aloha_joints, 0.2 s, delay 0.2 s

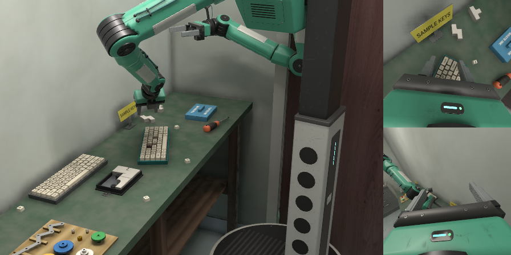R joints -5 4 -7 117 76 -55 120, 512 -45 377, 51 86 -2, 86 -51 -4, 110. L joints 56 48 -110 103 10 -29 -114, 509 180 110, 47 -38 -80, -62 -78 1, 57. Torso joints 902. Camera -617 1539 801, 51 -76 -40, -83 -55 -1
[0.983, 0.839, -1.919, 1.796, 0.171, -0.509, -1.995, 0.52, -0.086, 0.063, -0.116, 2.049, 1.319, -0.964, 2.096, 1.00, 0.902]

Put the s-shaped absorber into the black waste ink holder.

[0.961, 0.613, -1.853, 1.656, 0.250, -0.691, -1.898, 0.52, -0.086, 0.063, -0.116, 2.049, 1.319, -0.964, 2.096, 1.00, 0.902]
